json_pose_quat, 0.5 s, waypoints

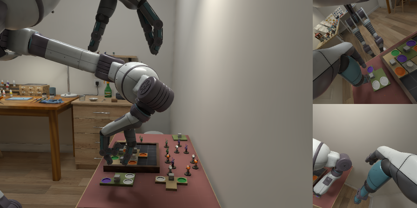R 653 -234 1214, 0 0 -100, 100 0 0, 119, tips 21 -14 152, 30 130 154, 6 130 155. L 615 -107 865, -1 1 -100, 100 -4 -1, 14, tips 21 -34 153, 23 -82 155, 8 -54 93. Base. Camera 726 -764 1181, 1 98 -19, 100 -1 3
{"right": {"position": [0.653, -0.234, 1.214], "rotation": [0.001, -0.707, -0.707, 0.000], "gripper": 0.119, "thumb": [0.021, -0.014, 0.152], "index": [0.030, 0.130, 0.154], "middle": [0.006, 0.130, 0.155]}, "left": {"position": [0.615, -0.107, 0.865], "rotation": [0.007, -0.722, -0.692, 0.001], "gripper": 0.014, "thumb": [0.021, -0.034, 0.153], "index": [0.023, -0.082, 0.155], "middle": [0.008, -0.054, 0.093]}, "base": [0.000, 0.000, 0.000]}

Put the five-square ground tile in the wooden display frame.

{"left": {"position": [0.615, -0.104, 0.813], "rotation": [0.001, -0.721, -0.693, -0.002], "index": [0.023, -0.081, 0.155]}}
